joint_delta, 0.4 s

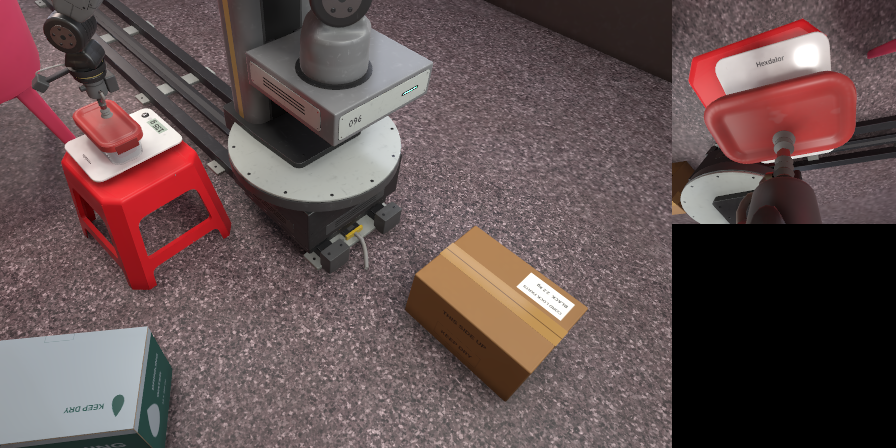R joints 123 48 -6 99 8 33 -45, -240 -391 368, 0 0 -100, -100 -2 0, 40. Torso joints 56. Camera 697 -600 1011, -46 45 -77, 67 74 3

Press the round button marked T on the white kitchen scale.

R553458480557524488407500
